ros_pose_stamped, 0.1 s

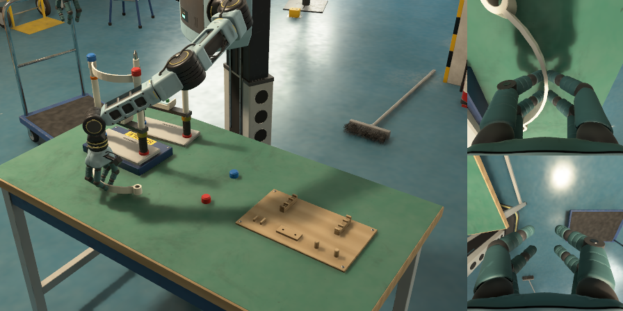R 429 -500 1050, 0 0 -100, 29 -96 0, 29, tips 18 -23 131, 19 23 131, -19 23 131, -19 -22 131. L 569 296 775, 0 0 -100, 90 44 1, 0, tips 19 8 129, 19 -6 129, -19 -7 129, -19 8 129. Base. Camera 904 1786 1787, -40 -75 -52, -88 47 0
right_pose: {position: {x: 0.4294, y: -0.4997, z: 1.0500}, orientation: {x: -0.989, y: -0.145, z: 0.000, w: 0.000}}
right_gripper: {position: 0.0294}
right_thumb: {thumb_x: 0.0183, thumb_y: -0.0231, thumb_z: 0.1313}
right_index: {index_x: 0.0186, index_y: 0.0225, index_z: 0.1308}
right_middle: {middle_x: -0.0186, middle_y: 0.0227, middle_z: 0.1310}
right_ring: {ring_x: -0.0186, ring_y: -0.0224, ring_z: 0.1307}
left_pose: {position: {x: 0.5691, y: 0.2960, z: 0.7748}, orientation: {x: 0.530, y: 0.848, z: 0.003, w: 0.000}}
left_gripper: {position: 0.0000}
left_thumb: {thumb_x: 0.0189, thumb_y: 0.0081, thumb_z: 0.1287}
left_index: {index_x: 0.0186, index_y: -0.0065, index_z: 0.1291}
left_middle: {middle_x: -0.0186, middle_y: -0.0070, middle_z: 0.1293}
left_ring: {ring_x: -0.0186, ring_y: 0.0075, ring_z: 0.1295}
base: {forward: 0.0000, left: 0.0000, turn_left: 0.000}

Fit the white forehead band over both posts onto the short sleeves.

right_pose: {position: {x: 0.4291, y: -0.4994, z: 1.0504}, orientation: {x: -0.989, y: -0.145, z: 0.000, w: 0.000}}
right_gripper: {position: 0.0296}
right_index: {index_x: 0.0186, index_y: 0.0226, index_z: 0.1308}
right_middle: {middle_x: -0.0186, middle_y: 0.0230, middle_z: 0.1310}
right_ring: {ring_x: -0.0186, ring_y: -0.0227, ring_z: 0.1308}
left_pose: {position: {x: 0.5607, y: 0.2796, z: 0.8426}, orientation: {x: 0.525, y: 0.851, z: 0.014, w: 0.007}}
left_thumb: {thumb_x: 0.0188, thumb_y: -0.0109, thumb_z: 0.1178}
left_index: {index_x: 0.0186, index_y: 0.0236, index_z: 0.1069}
left_middle: {middle_x: -0.0186, middle_y: 0.0239, middle_z: 0.1063}
left_ring: {ring_x: -0.0186, ring_y: -0.0244, ring_z: 0.1064}
